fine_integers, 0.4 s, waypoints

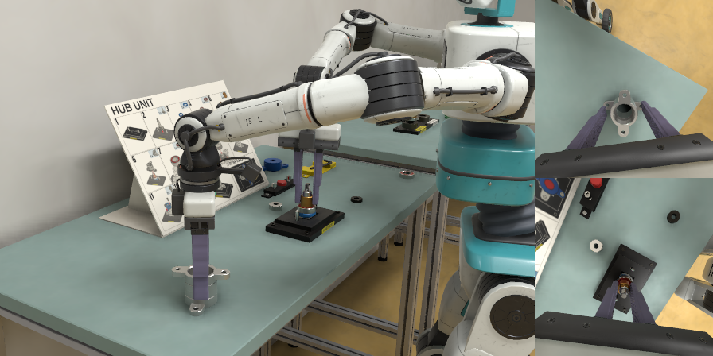R 408 78 66, 0 0 -100, -100 -4 0, 27. L 515 464 41, 0 -1 -100, -33 95 -1, 80. Base. Camera 182 1353 531, 23 -92 -31, -97 -25 2
40833,7848,6562,22678,-21711,62,2678,51463,46372,4063,-5178,30967,-93,7995,0,0,0

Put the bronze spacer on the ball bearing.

40834,7851,6462,22679,-21703,66,6578,51476,46388,4061,-5182,30964,-95,3631,-13,-5,1
